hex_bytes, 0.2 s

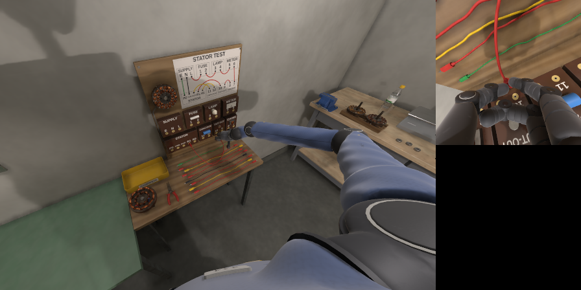R 19 814 867, -37 71 60, -92 -36 -14, 0, tips 0 -10 173, 15 9 174, -15 -25 119. Base. Head -20 45. Camera 931, 0 72 70, 100 0 0

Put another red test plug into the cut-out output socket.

76182C7FC82884A803FF3800800800800800800800800800801800803800800
